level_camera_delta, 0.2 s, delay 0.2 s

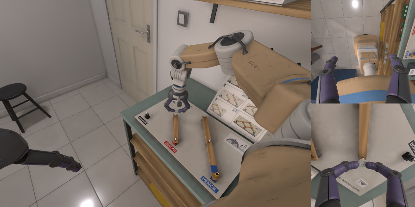R 104 561 551, -1 100 0, -100 -1 9, 14, tips 0 -18 130, 0 13 131. L -210 283 86, 0 100 -1, 76 0 65, 126, tips 0 75 146, 0 -74 147. Base. Head -40 42. Camera 634, 0 67 74, 100 0 0

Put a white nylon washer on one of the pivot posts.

R499522501500500500486t500503499i500494496 L500500500500500500500 B500500500 E500500
